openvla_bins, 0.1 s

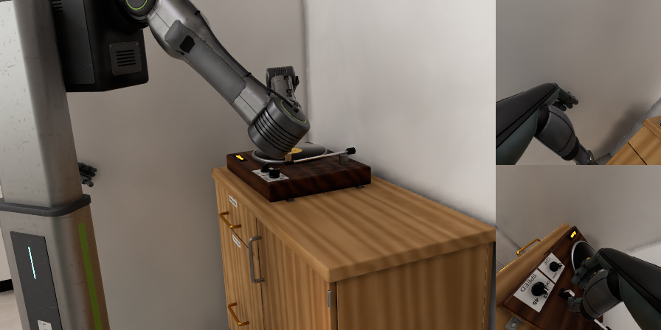R 113 -60 1524, 35 87 34, -33 -22 92, 26, tips 18 34 148, 29 78 149, 8 78 149, -12 48 78, -25 47 70. L -561 43 1766, 86 39 33, 22 31 -92, 114, tips 18 13 147, 25 -124 148, 5 -124 149, -15 -125 145, -33 -123 122. Camera 499, -7 -96 -26

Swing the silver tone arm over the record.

128 128 128 128 128 128 57 128 128 128 128 128 128 128 128 128 128 128 128 128 128 128 128 128 128 128 128 128 255 128 128 128 128 128 128 128 128 128 128 128 128 128 128 128
